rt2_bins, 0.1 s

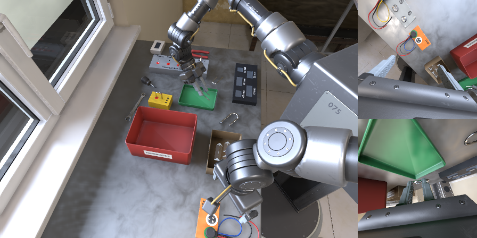R 250 -494 69, -22 64 -74, -95 -33 0, 23. L 457 -17 258, 0 0 -100, 0 -100 0, 110. Camera 623 72 846, -22 -51 -83, -90 44 -4

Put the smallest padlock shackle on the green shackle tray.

0 127 128 120 128 128 128 255 128 128 128 128 128 128 0
